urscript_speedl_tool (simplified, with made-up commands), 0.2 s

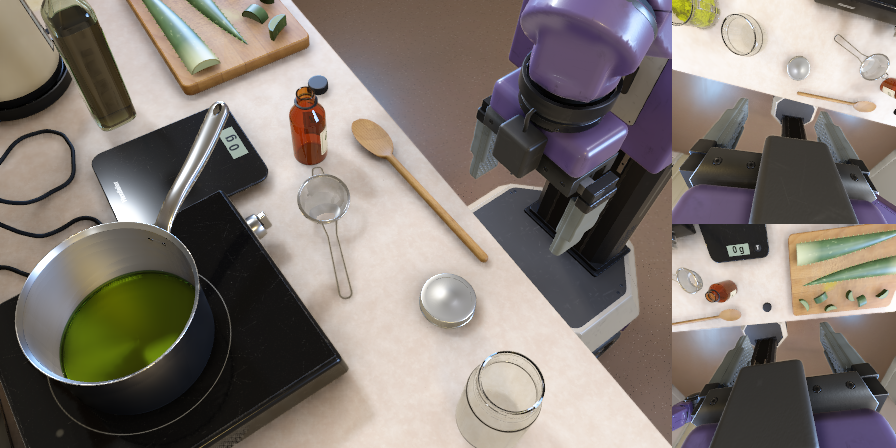R -117 435 780, 0 100 0, -57 0 82, 94. L 158 471 335, 0 100 0, -57 0 82, 94. Camera 733, -2 83 55, 100 3 0

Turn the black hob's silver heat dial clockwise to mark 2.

right: speedl(in_tool([0.001, 0.000, -0.007, 0.00, 0.00, 0.00]), a=5)
right: rq_move(0)
left: speedl(in_tool([0.001, 0.000, -0.007, 0.00, 0.00, 0.00]), a=5)
left: rq_move(0)
